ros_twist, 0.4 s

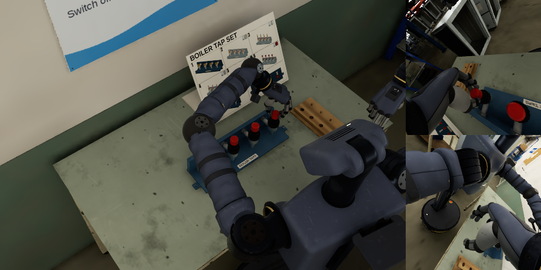R 230 -330 1092, 0 0 -100, -34 94 0, 53, tips 15 13 124, 24 81 125, 6 81 125, -10 40 66, -22 39 60. L 491 -134 953, 0 0 -100, 54 84 0, 19, tips 14 -28 124, 25 -62 125, 6 -63 125, -10 -43 56, -22 -42 51. Base. Camera -253 512 2139, 53 -25 -81, -43 -90 0

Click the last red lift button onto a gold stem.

right_twist: {linear: {x: 0.000, y: 0.000, z: 0.000}, angular: {x: 0.00, y: 0.00, z: 0.00}}
right_gripper: {position: 0.054}
right_thumb: {thumb_x: 0.000, thumb_y: 0.000, thumb_z: 0.000}
right_index: {index_x: 0.000, index_y: 0.000, index_z: 0.000}
right_middle: {middle_x: 0.000, middle_y: 0.000, middle_z: 0.000}
right_ring: {ring_x: 0.000, ring_y: 0.000, ring_z: 0.000}
right_little: {little_x: 0.000, little_y: 0.000, little_z: 0.000}
left_twist: {linear: {x: -0.002, y: 0.000, z: 0.018}, angular: {x: 0.00, y: 0.00, z: 0.00}}
left_gripper: {position: 0.004}
left_thumb: {thumb_x: 0.000, thumb_y: 0.000, thumb_z: 0.000}
left_index: {index_x: 0.000, index_y: 0.000, index_z: 0.000}
left_middle: {middle_x: 0.000, middle_y: 0.000, middle_z: 0.000}
left_ring: {ring_x: 0.000, ring_y: 0.000, ring_z: 0.000}
left_little: {little_x: 0.000, little_y: 0.000, little_z: 0.000}
cmd_vel: {linear: {x: 0.000, y: 0.000}, angular: {z: 0.000}}
